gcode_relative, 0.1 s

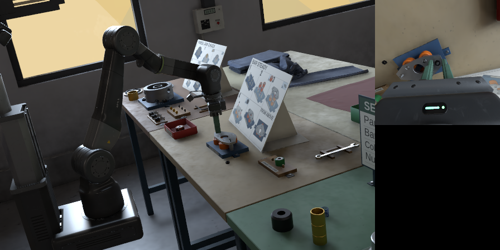R 558 141 68, 0 0 -100, 22 97 0, 22. Base. Camera 116 -1507 697, 18 93 -33, 95 -25 -17

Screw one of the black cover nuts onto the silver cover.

G4 P0
